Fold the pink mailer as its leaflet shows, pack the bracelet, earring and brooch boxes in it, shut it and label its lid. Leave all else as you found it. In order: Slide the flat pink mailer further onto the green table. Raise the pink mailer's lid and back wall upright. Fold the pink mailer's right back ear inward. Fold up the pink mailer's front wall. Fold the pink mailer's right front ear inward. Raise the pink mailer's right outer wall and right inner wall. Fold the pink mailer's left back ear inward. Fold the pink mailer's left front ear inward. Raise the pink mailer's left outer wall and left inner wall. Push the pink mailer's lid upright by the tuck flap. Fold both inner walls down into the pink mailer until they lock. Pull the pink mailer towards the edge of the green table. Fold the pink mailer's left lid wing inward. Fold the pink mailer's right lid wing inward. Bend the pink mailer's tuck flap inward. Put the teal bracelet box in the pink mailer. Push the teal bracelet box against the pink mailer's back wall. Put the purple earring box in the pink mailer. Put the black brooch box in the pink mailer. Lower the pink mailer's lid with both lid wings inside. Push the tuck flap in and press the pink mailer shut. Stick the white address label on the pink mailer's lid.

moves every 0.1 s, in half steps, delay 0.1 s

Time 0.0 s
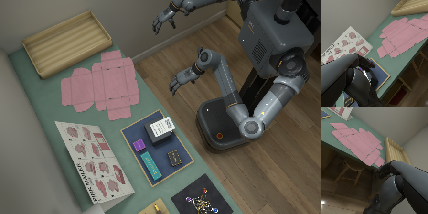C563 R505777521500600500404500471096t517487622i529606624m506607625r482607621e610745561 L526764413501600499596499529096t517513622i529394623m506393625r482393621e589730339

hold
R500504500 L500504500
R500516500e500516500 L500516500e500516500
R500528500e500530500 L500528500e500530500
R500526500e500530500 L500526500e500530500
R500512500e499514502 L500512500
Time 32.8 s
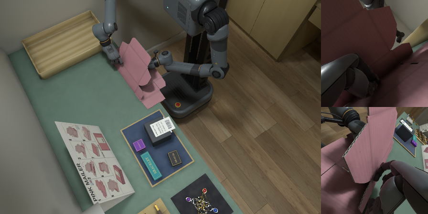C563 R427808485491599514557517420026t517516607i527575609m506544575r487540566e432736580 L456817470433569472563573527000t515452619i524448625m506447626r487452621e579780448

Lt502502502i500504498m500503498r500497500
R497504501 Lt502501502
Lt503499501i499507497m500505497r500497500
Lt503499501i499508497
Lt503498500i499509496
Lt503497500m500506497
Ri500503500 Lt503497499i499510496m500507497
Lt503496499i499511496
hold
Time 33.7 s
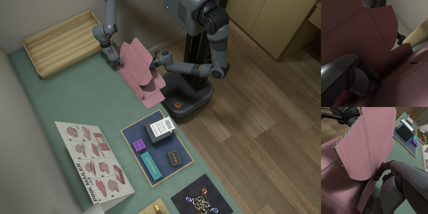C563 R427809485490599514557517419027t517516607i527576609m506544575r487540566e432736580 L457817471433569472563573527000t515450620i524447626m506446626r487449621e579780448

Ri500502501 Lt503495498i499511495
Li499511495
R497498501 Lt503494498i499512495m500508496
R493474500500504500500 Lt504492497i499513494m500509496
R487448502500508500500 Lt504491497i499513494
R480438507500516500500 Lt504492497
R470438512498524499500 Lt503495498m500510496r500504500
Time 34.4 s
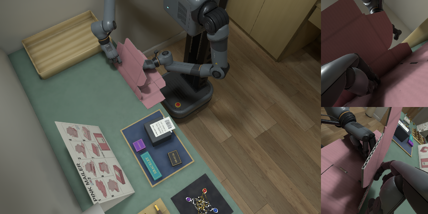C563 R425800486491599514551517416028t517516607i527578610m506544575r487540566e431731583 L457817471433569472563573527000t515450620i524447626m506446626r487449621e579780448

R461438514498530499500i500499500 Lt503500500i499510496m500509497
R460438516497532498500 Lt502504502i499508498m500508498
R458446520495534497500 Lt502505502i500506498m500504497r500498499
R457460526493534496500i500499499 Lt502504502i500505498m500504497
R456478535490534497500i500499499e522464550 Lt502503502i499509497m500507497r500501499
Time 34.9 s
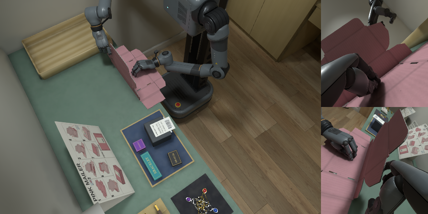C563 R415784492497599512523512403027t517516607i527577609m506544575r487540566e433722593 L457817470433569472563573527000t515450620i524445626m506445626r487450621e579780448

R457494542487532499500i500498499e526466550 Lt502503502i499508497m500506498r500499500
R459498543485532498500e529466550 Lt502504502i499510497m500508498
R463500539486530496500i500499500 Lm500508497r500499500
R475500522491518499500
Ri500501500
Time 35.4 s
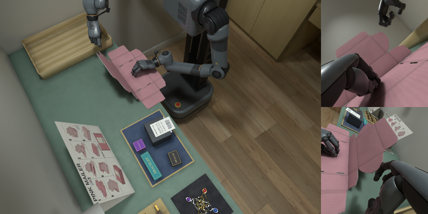C563 R406782502500600500497500400027t517516607i527575609m506544575r487540566e440714605 L457817470433569471563573527000t515450620i524445626m506446627r487450620e579780448

R495504497
R495504497
Ri500500501
Rt500499503i500503505m500500504
Rt499491511i501512513m500505522
Rt499480515i502523514m500529543
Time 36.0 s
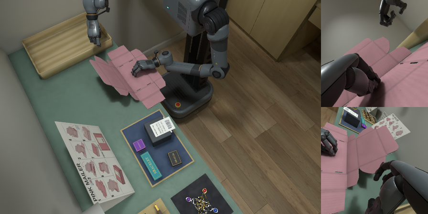C563 R405782502500600500496500400029t517516609i527579613m506543578r487540566e440714605 L457817470433569472563573527000t515450620i524445626m506446627r487450620e579780448

Rt500474510i502524508m500552542
Rm500555524
Ri501505499m500533506
Rt500496499m500516500 Lt501504501i499509497
Lm500507497
